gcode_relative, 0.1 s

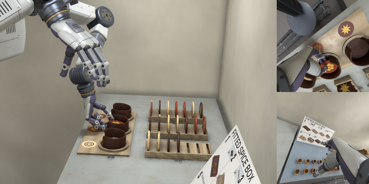R 586 -215 1217, 0 0 -100, 100 0 0, 96, tips 15 -12 123, 21 106 124, 4 106 125, -13 107 122, -28 104 102. L 353 311 847, 76 34 -55, 48 27 83, 17, tips 15 -31 124, 23 -63 125, 6 -62 125, -10 -40 61, -22 -40 56. Base. Camera 1105 -1005 1511, -40 85 -33, 90 44 2

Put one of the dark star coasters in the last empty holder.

T2 G91 G1 X-5.4 Y-2.5 Z6.5 A-0.5 B-0.1 C0.5 S15.5
T2 M100 (ring) 0.2 0.2 1.5
T2 M100 (little) -0.4 -0.2 0.9
